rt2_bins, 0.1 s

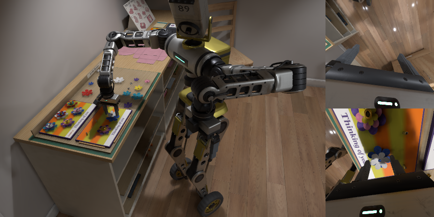R 423 -220 65, 0 0 -100, 67 -74 0, 55. L 323 429 349, 0 0 -100, 0 100 0, 110. Base. Camera 690 855 949, -37 -68 -63, -86 51 -4

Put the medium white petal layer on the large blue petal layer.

0 128 129 124 128 128 128 128 128 128 128 128 128 128 0 128 128 128
